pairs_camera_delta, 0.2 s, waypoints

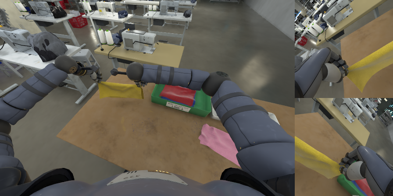R -50 -78 613, 0 58 82, 12 -81 57, 0, tips 16 45 122, 22 57 126, 4 56 124, -13 51 122, -28 53 109. L -305 -108 622, 0 58 82, -11 81 -57, 0, tips 16 -44 122, 20 -56 125, 4 -53 124, -13 -51 122, -27 -52 109. Base. Head 0 52. Camera 621, 0 -61 -79

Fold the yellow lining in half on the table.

R: position x=-6 y=+23 z=-19 rotation rx=-0.5 ry=-0.6 rz=-0.8 thumb thumb_x=+1 thumb_y=+12 thumb_z=-5 index index_x=-2 index_y=-11 index_z=-4 middle middle_x=+1 middle_y=-2 middle_z=-1 ring ring_x=+0 ring_y=+0 ring_z=+0 little little_x=+0 little_y=+1 little_z=+0 | L: position x=-7 y=+26 z=-23 rotation rx=-0.4 ry=+0.0 rz=-0.1 thumb thumb_x=+1 thumb_y=-13 thumb_z=-5 index index_x=+0 index_y=+11 index_z=-4 middle middle_x=+0 middle_y=+4 middle_z=-2 ring ring_x=+0 ring_y=+0 ring_z=+0 little little_x=+0 little_y=+0 little_z=+0
